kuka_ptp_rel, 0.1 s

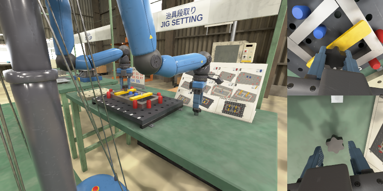R joints 12 9 88 0 -96 -112, 484 -305 63, 0 0 -100, 99 16 0, 54. L joints -17 -9 115 0 -106 -124, 361 130 106, 0 0 -100, -63 78 0, 37. Torso joints 796. Base. Camera -187 -556 306, 69 66 -29, 69 -72 0

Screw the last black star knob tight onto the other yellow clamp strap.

L: PTP_REL {A1 0.01, A2 0.01, A3 -0.01, A4 0.00, A5 0.00, A6 -3.48}
L: GRIP(27.6)
